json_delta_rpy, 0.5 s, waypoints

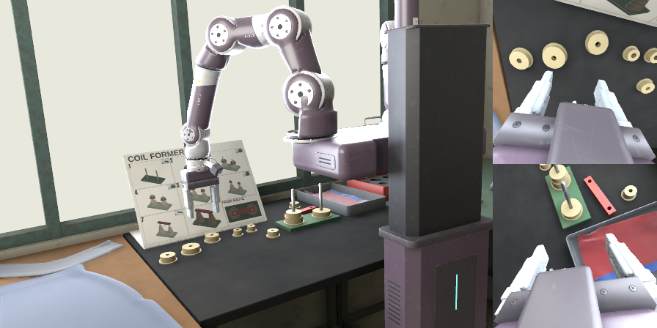R 338 -164 149, 6 68 -73, 99 -11 -2, 93. L 316 394 114, 1 -2 -100, 9 -100 2, 68. Base. Camera -832 747 460, 90 -39 -18, -41 -91 -7

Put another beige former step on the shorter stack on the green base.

{"right": {"position": {"x": 0.1, "y": 0.4, "z": -0.1}}, "left": {"position": {"x": -2.5, "y": 45.6, "z": -70.4}, "rotation": {"roll": 0.7, "pitch": 0.1, "yaw": 0.0}}}
